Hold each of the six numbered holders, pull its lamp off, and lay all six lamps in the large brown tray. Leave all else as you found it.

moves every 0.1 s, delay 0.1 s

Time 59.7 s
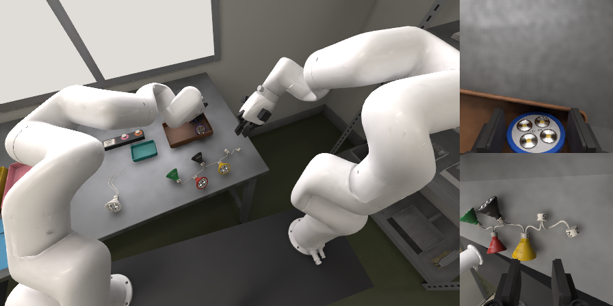C555 R510646378449580469578558523029e564549304 L456666419486583553578476558056e425575301

L501493497
L502484493
L505469487
L507461479
L513462468
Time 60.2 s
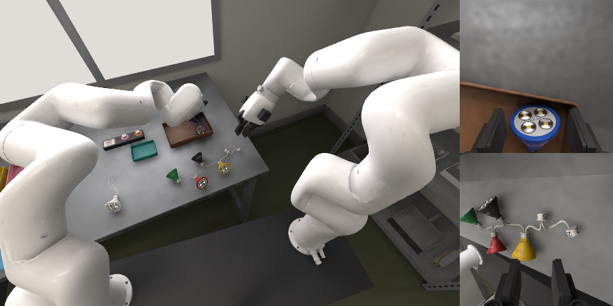C555 R510646378449580468578558523029e564549304 L456661417486583554578476558056e425571297

L518469458
L523484451499501500500
L525492448500501500507
L525498447
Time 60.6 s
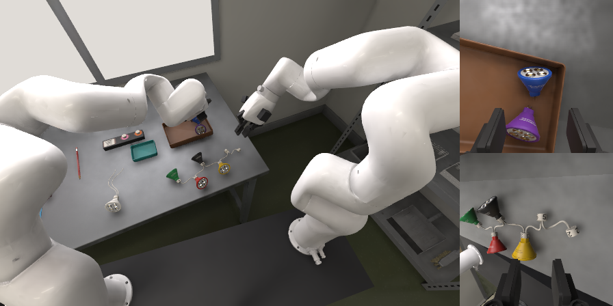C555 R510646378449580468578558523029e564549304 L463648402487583554578475557056e424561285

L527500447499501500500
L526500448
L526502447499501501500
R497500498 L526504447
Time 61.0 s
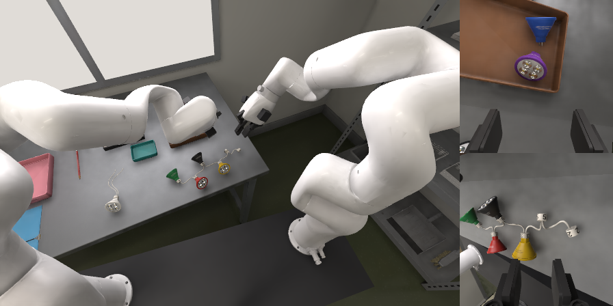C555 R510646378449580468578558523029e564549304 L474647381488583554579475556063e424555273

R493501495 L527505447500501500500
R485502489500499500500 L526508447
R480503484500498500500 L526509450499501500500
R477503483500497500500 L525511452
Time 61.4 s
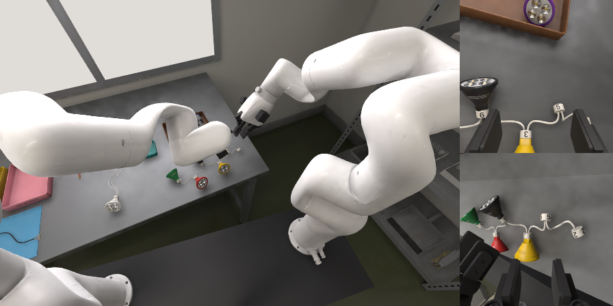C555 R508646376449580468578559523029e563548303 L483649363488583554579475555063e424551264

R479503484 L522511457
R485502489500499500500 L515508468
R489501492 L511505478500501500500
R495500497 L505503491
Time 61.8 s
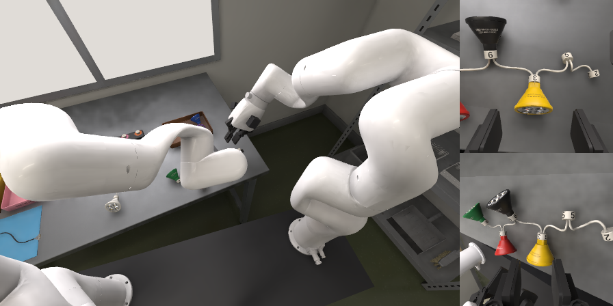C555 R499647369450580467577559525029e561548301 L493653344489583554580476555063e425551260

hold
L501500500
hold
hold
L498509506
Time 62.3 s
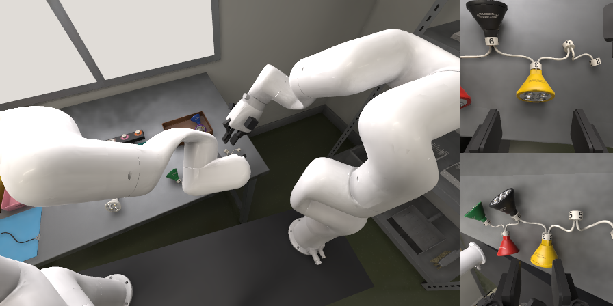C555 R498647368450580467577558525029e561548300 L495654342489583554580476554063e425551260

L497518511501500501500
L495527517
R500501500 L497527518
R498504499 L497523515
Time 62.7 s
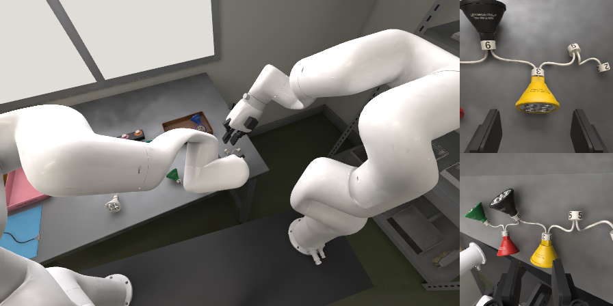C555 R498647368450580467577559525029e561548300 L494660345488583555581476554063e428552264

R496508498 L496516510501499500460
R493515495 L501505504501500499460
R491521494 L500502501501500500460
R489524492 L499497502504499499460
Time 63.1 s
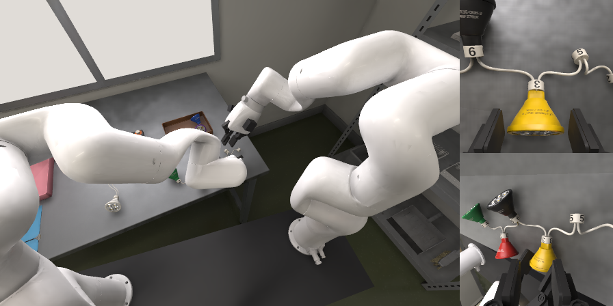C555 R497650368450580467577559525029e561548302 L493666350488583555580476554052e431555270

R489522493 L500493501507499498490
R492517495 L501490501509498497490
R495511497 L501491502509498497490
L502494501507499498500
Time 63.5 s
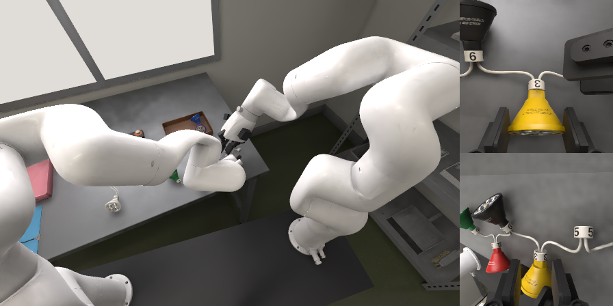C555 R493659365450580466577559525029e564549308 L492664350489578561579470554048e430554268

hold
hold
hold
hold
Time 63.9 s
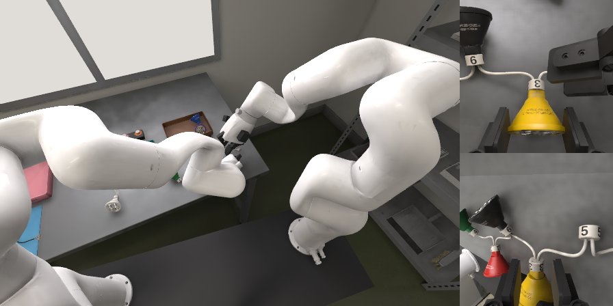C555 R492660365450580467577559526029e564549309 L493663351489575566578465552048e430554267

hold
hold
hold
hold
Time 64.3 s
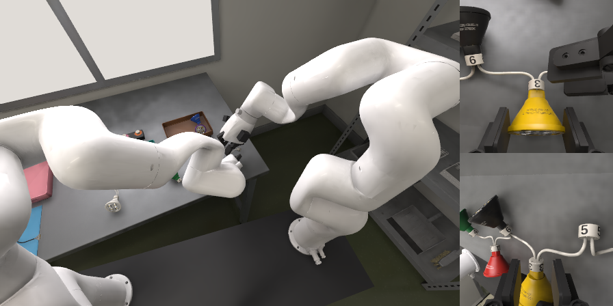C555 R492660365450580467577559525029e564549309 L493663351489575566578465552048e430554267

hold
hold
hold
R497504499
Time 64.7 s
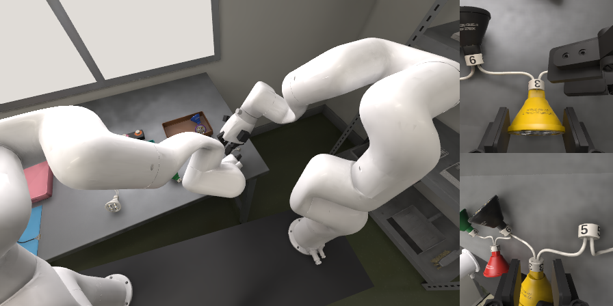C555 R492660365450580467577559525029e564549309 L493663351489575566578465552048e430554267

R495508498e506502510
R492512495
R492513495
R492511495
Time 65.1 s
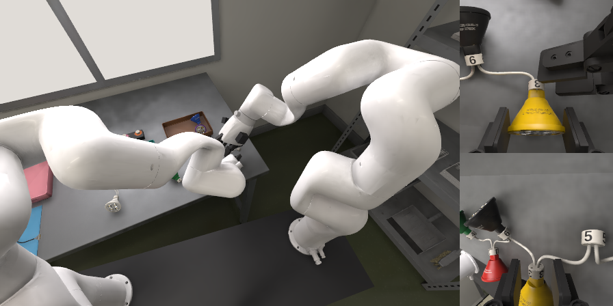C555 R491662364450580467577559525029e565550312 L493663351489575566578465552048e430554267

R495508497
hold
R499502499
hold
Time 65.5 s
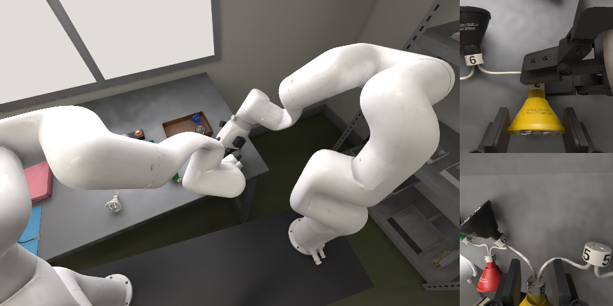C555 R489666362450580467577559526029e566551315 L493663351489575566578465552048e431554267

R500500500500500500471
hold
hold
hold
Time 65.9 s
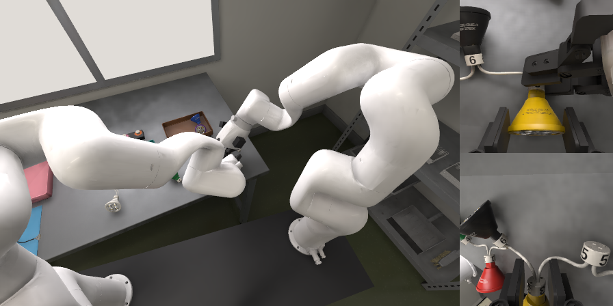C555 R489666362450580467577559526022e566551315 L493663351489575566578465552048e431554267

L500499499
R499500501 L501499497
R499501502 L503498493
R499501504 L506497489
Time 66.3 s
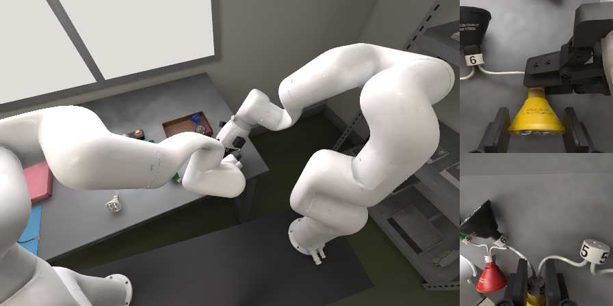C555 R488666362450580466577559526016e566551315 L493663350489575566578465552048e430554267

R499501506 L509495485
R499500508 L510495484
R499500508 L509495486
L500499498
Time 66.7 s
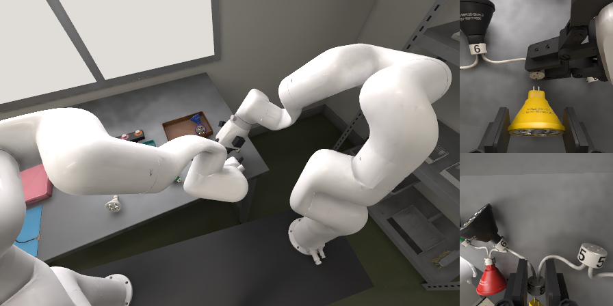C555 R488666364450580467577559526016e567552317 L496662346490575566578465552048e430553265

hold
hold
hold
hold
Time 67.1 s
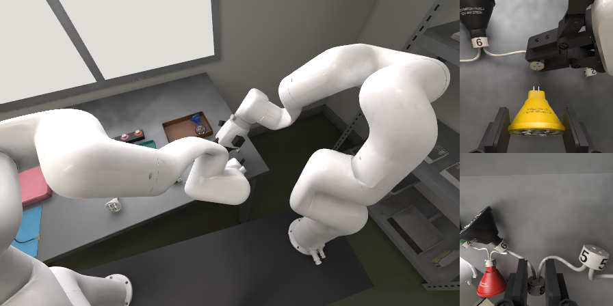C555 R488666364450580467577559526016e567552318 L496661345489575566578465552048e430553265

R500501499 L497492498
R500502500500500500510 L494483496
R500503499500500500509 L487473497498501499500
R500501501 L480471500496502500500
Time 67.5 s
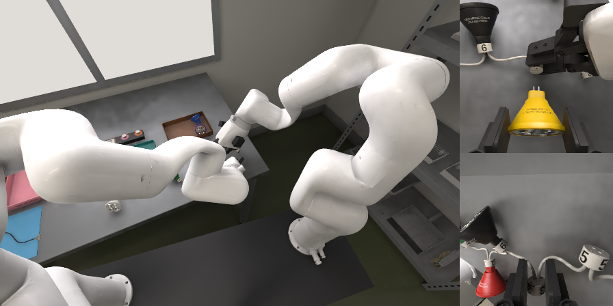C555 R488667364450580467577559526020e567552318 L494657344490575566578465552048e428552262

R503494502 L468469510495502500500
R505486504501498501500 L460472518494503500500
R508480505503494504500 L452483528493504500500
R508478505504489508504 L452493534493504499500
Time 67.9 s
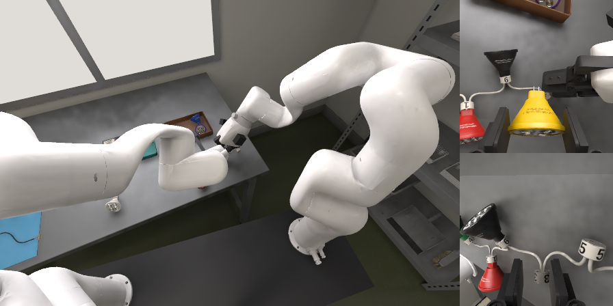C555 R489665365450580467576559526025e567551316 L484647347491578562580468552048e419548253

R510478507505487510500 L455499539493504500500
R510478509505486510500 L458499544494504499500
R511480509505486510500 L465500549494504499500
R512481511505486510500 L470501553494504499500
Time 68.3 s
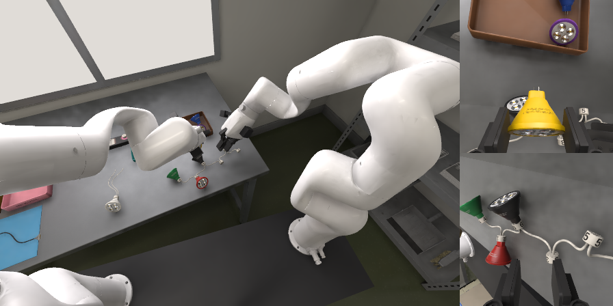C555 R493655367446576463562565544029e566550311 L464645363496584553583473549048e416548254

R513485512504487509500 L475501555494505500500
R511489511503488508500 L478504553494505500500
R509494509502491506500 L482515546495504500500
R506496506502495504500 L487528536496503500500
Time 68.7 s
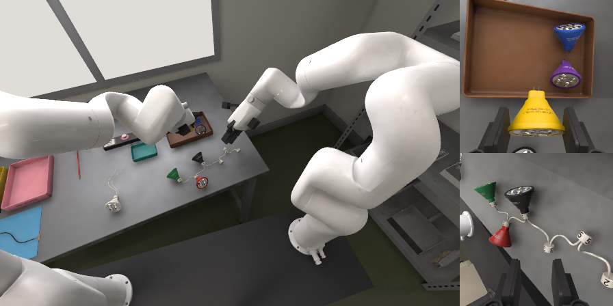C555 R497650372444571458545569557029e569550314 L454646385500589546585476547048e419551267

R502498503501498502500 L492536520
L497536509
R500500500 L501531501
L501527498
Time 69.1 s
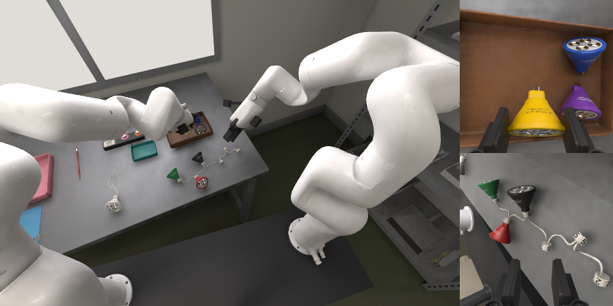C555 R498649373443570457542569559029e570551315 L451659392500590543586478546048e421557279

L500516499
L501510500500500500510
L500505500500500500508
hold
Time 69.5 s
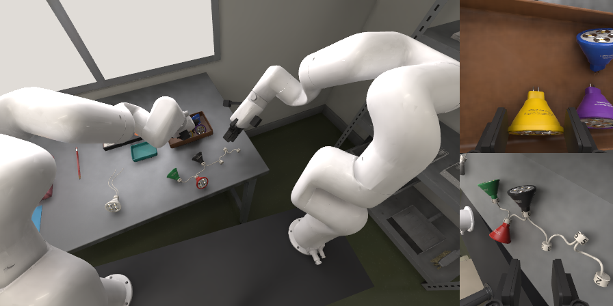C555 R498649373443570457542569559029e570551315 L451665392500590543586478546052e422559283

hold
hold
hold
hold
L500492498
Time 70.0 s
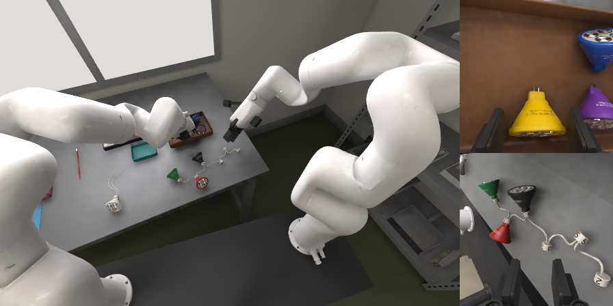C555 R498649373443570457542569559029e570551315 L451666392500590543586478546056e422560283

L500482495
L502466489501498500500
L504458480501496501507
L511459468503493501500
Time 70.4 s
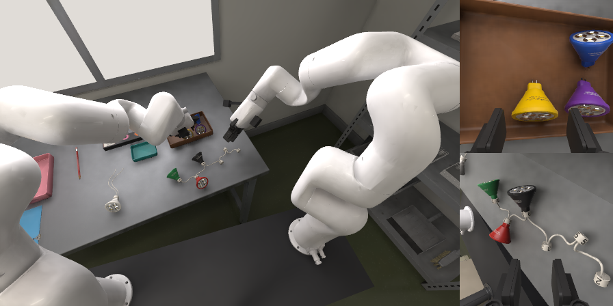C555 R498649373443570457542569559029e570551315 L451657389500590544585478547056e421557279

L517468458504491502500
R501500499500501500500 L523488449504490503500
R501500499500502500500 L525500448504489503500
R501500497500505500500 L524514451504489503500
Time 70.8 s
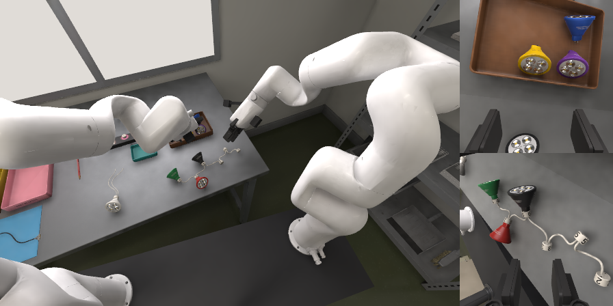C555 R498649373443570457542570558029e570551315 L458647373492587549580476555063e419550263

R501500497500506500500 L522518457504490502500
R501500497500506500500 L516518468503493502500
R501500498500504500500 L510513480502495501500
R501500499 L505507491
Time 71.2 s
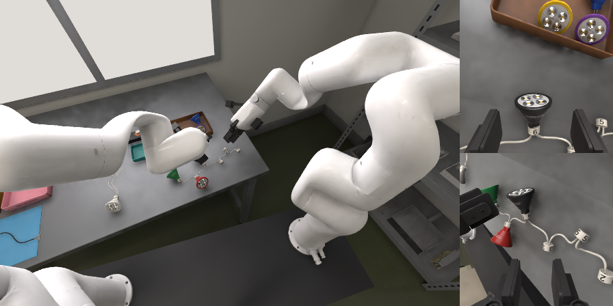C555 R499649372440570461546570555029e568550311 L466653358484584551574475563063e419549258

hold
hold
hold
L499509505
L497518511
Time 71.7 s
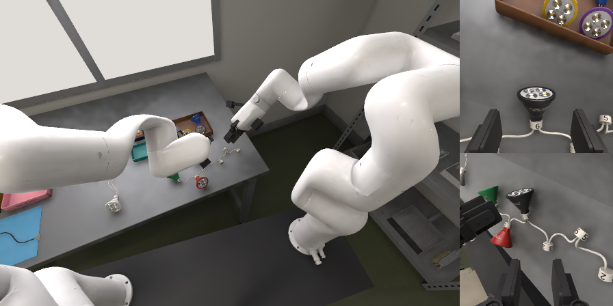C555 R499649372440570462547569555029e567549309 L467654356483584552573475564063e420549258

L494527516
L494527518500501500500
L495523514
L496516509
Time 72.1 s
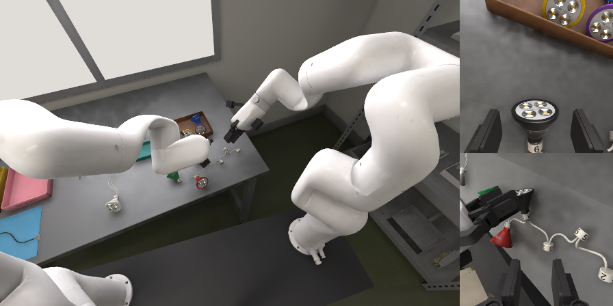C555 R499649372440570462547569555029e567549310 L465663361483584551573476564063e424552265

L500505505
L499503502
hold
L501500500500500500460
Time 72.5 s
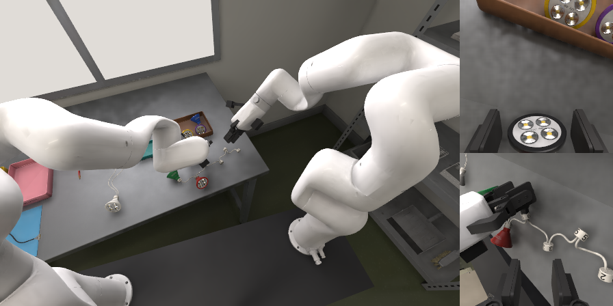C555 R499649372440570462547569555029e567549310 L464667364483584551573476564063e425553269

L500500499500500500460
L500500500500500500460
L500500500500500500460
R499500499 L500500500500500499490
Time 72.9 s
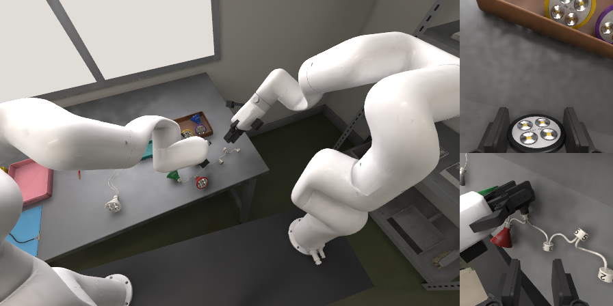C555 R499649372440570462547570555029e567549310 L464667364483584551573476564049e425553269

R495502495 L500499500500501496490
R488504490 L500499500500501493490
R475508481 L499498501499501488500
R466512475 L501498500498502484500
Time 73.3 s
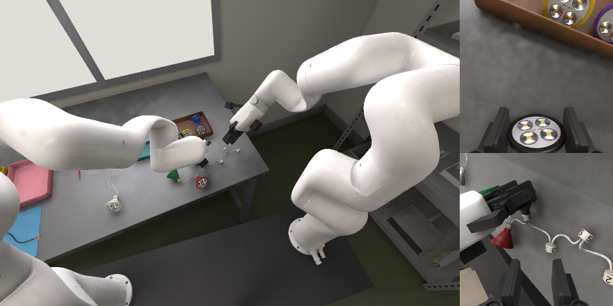C555 R498649370440570462547570555029e566549309 L464667364486584552573473563048e424553269

R464519471500501500500 L500496501498503482500
R468523476 L501496501498503482500
R478523483 L501497500499502485500
R486517491e508504517 L501498501500501488500
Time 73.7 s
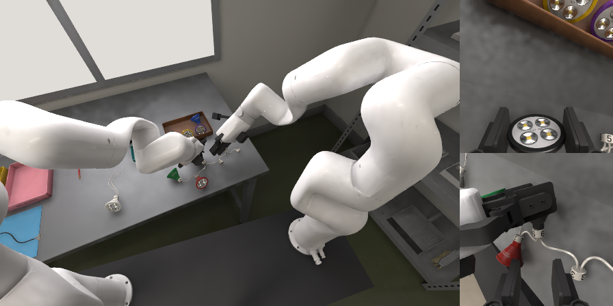C555 R484656360440570462547570554029e564550310 L464666364507587550567459562048e421552269

R495509497 L501499500500501493500
R498503500
hold
hold
